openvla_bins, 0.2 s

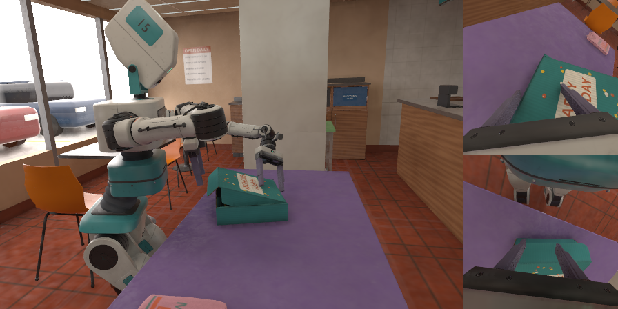R -119 84 1216, 17 90 40, -2 -40 91, 77. L 165 131 1312, 3 88 -47, -79 -27 -55, 105. Base. Camera 529, -4 -97 -23

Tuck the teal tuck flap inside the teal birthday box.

121 133 155 111 126 122 154 128 128 128 128 128 128 209 128 128 128
